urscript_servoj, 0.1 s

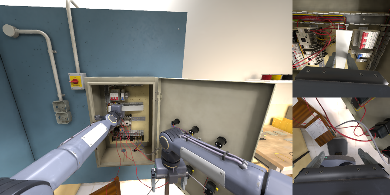R joints -59 10 -32 98 -13 83 30, 362 -114 1161, 0 0 -100, 0 -100 0, 110. L joints -51 28 -46 78 43 -3 43, 691 123 1381, 99 -10 -4, 4 -6 100, 35. Torso joints 542. Camera 66 -6 1608, 97 -6 -24, -6 -100 0
servoj([-1.0312, 0.1761, -0.5558, 1.7102, -0.2198, 1.4467, 0.5188]) # right
rq_move(0) # right
servoj([-0.8927, 0.4839, -0.8057, 1.3530, 0.7537, -0.0546, 0.7567]) # left
rq_move(174) # left
set_torso([0.542])

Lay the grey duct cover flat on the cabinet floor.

servoj([-1.0445, 0.4505, -0.9733, 1.4495, 0.7132, -0.0268, 0.6829]) # left
rq_move(255) # left
